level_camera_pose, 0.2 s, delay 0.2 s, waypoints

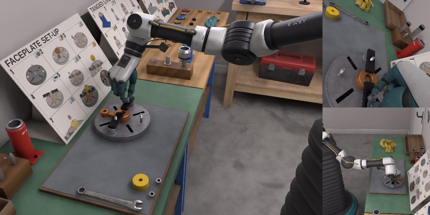R -112 543 810, 0 100 0, -60 0 -80, 2, tips 15 35 125, 15 61 126, 6 44 74, -10 40 66, -21 39 59. Base. Camera 633, 0 58 81, 100 0 0
R472636453500600500440500420002t500500500i500500500m500500500r500500500l500500500 B500500500

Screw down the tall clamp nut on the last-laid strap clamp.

R472636453501600500418501443000t502510495i503483494m500500497r500500497l500500498
